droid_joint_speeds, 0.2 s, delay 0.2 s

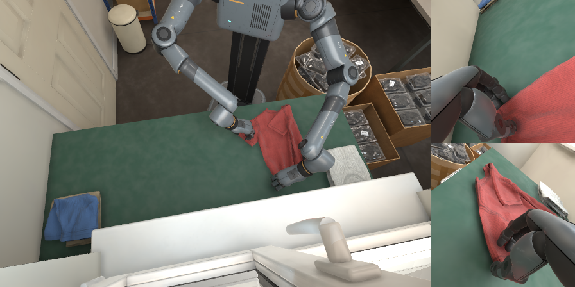R joints 74 27 -88 86 110 -43 -52, 474 117 17, -1 2 -100, -33 94 2, 27, tips 17 25 124, 25 69 125, 6 70 125, -14 68 121. L joints 32 52 -30 75 82 -57 -40, 637 339 18, 0 1 -100, -69 72 1, 28, tips 17 -22 124, 25 -67 125, 6 -66 124, -14 -68 121. Torso joints 644. Base. Camera 940 133 974, -36 -11 -93, -33 95 1

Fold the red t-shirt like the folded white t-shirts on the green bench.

[-0.01, 0.01, 0.00, 0.01, 0.00, 0.00, -0.01, 1.00, 0.009, 0.086, -0.045, -0.006, -0.055, -0.017, 0.000, -0.031, -0.011, 0.000, -0.007, 0.002, -0.01, 0.00, 0.00, 0.02, -0.01, 0.00, 0.02, 0.88, 0.006, -0.061, -0.021, -0.004, 0.029, -0.013, 0.000, 0.013, -0.005, 0.007, 0.027, 0.000, 0.000, 0.000, 0.000, 0.00]
